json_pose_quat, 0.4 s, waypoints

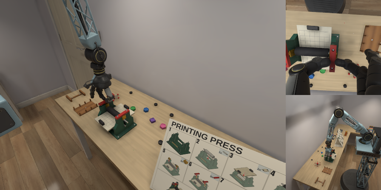R 568 84 139, -2 -1 -100, 13 99 -1, 10, tips 0 -20 158, 30 102 173, 0 14 161, -30 102 173. Base. Camera 148 -519 640, 66 50 -56, 58 -81 -3
{"arm": {"position": [0.568, 0.084, 0.139], "rotation": [0.009, -0.066, -0.998, 0.004], "gripper": 0.010, "thumb": [0.000, -0.020, 0.158], "index": [0.030, 0.102, 0.173], "middle": [0.000, 0.014, 0.161], "ring": [-0.030, 0.102, 0.173]}, "base": [0.000, 0.000, 0.000]}

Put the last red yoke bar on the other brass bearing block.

{"arm": {"position": [0.568, 0.084, 0.130], "gripper": 0.000, "thumb": [0.000, -0.016, 0.156], "index": [0.030, 0.101, 0.173], "middle": [0.000, 0.009, 0.158], "ring": [-0.030, 0.102, 0.172]}}
